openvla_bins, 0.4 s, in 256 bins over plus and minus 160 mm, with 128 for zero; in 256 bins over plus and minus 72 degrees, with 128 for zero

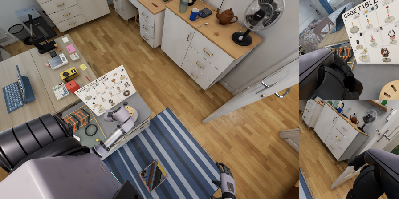R 428 473 723, 6 16 98, 39 -91 13, 96, tips 15 -12 123, 26 106 124, 5 106 125, -16 106 122, -40 102 103. L -256 120 814, -1 37 93, 98 20 -7, 29, tips 15 -25 124, 22 -69 125, 5 -69 125, -12 -43 55, -28 -40 51. Base. Head 44 67. Camera 1008, 0 -39 -92

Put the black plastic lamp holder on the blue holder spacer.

128 128 128 128 128 128 255 128 128 128 128 128 128 128 128 128 128 128 128 128 128 128 177 96 141 126 132 136 38 128 128 128 128 128 128 128 128 128 128 128 128 128 128 128 128 128 128 128 128
